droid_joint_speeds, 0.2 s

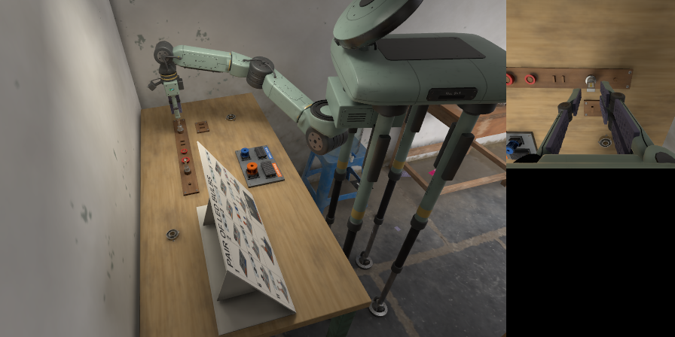R joints 53 110 -86 59 -74 103 -8, 805 -230 992, 0 0 -100, 28 -96 0, 32. Torso joints 600. Base. Camera 456 909 1657, 3 -76 -65, -100 -1 -3

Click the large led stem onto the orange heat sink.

[0.03, -0.08, -0.03, 0.09, -0.03, -0.09, 0.04, 0.74, 0.000, 0.000, 0.000, 0.00]
